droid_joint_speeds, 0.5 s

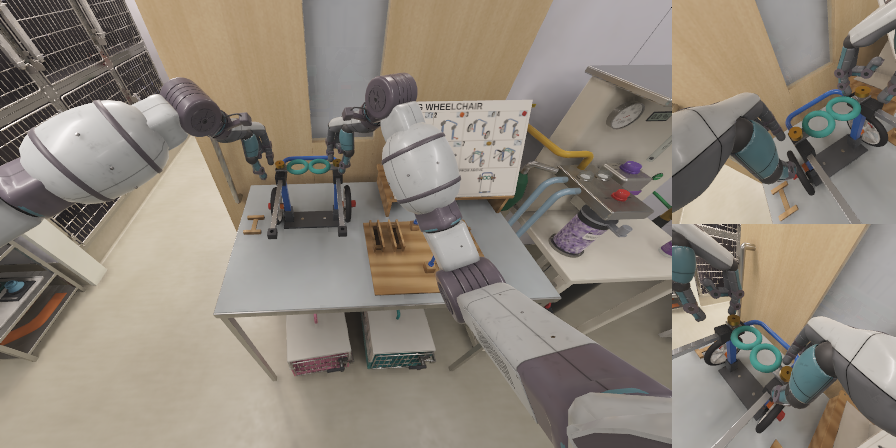R joints 54 12 -20 97 38 -94 11, 756 -34 1127, -6 19 -98, 91 42 2, 27, tips 21 24 153, 22 90 154, 9 54 93. L joints 78 51 -65 104 61 -64 46, 744 169 1127, 0 -21 -98, -98 18 -3, 27, tips 21 -24 153, 22 -90 154, 8 -54 93. Torso joints 557. Head -3 47. Camera 126 1 1537, 68 -4 -73, -5 -100 0

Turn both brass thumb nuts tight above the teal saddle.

[-0.03, 0.06, 0.05, 0.05, 0.05, -0.02, -0.03, 0.77, 0.000, 0.000, 0.000, 0.000, 0.000, 0.001, 0.000, 0.000, 0.000, 0.04, -0.10, -0.04, -0.01, -0.06, -0.04, 0.09, 0.77, 0.000, 0.000, 0.000, -0.002, -0.002, 0.000, 0.000, 0.000, 0.000, -0.002, 0.00, 0.00]
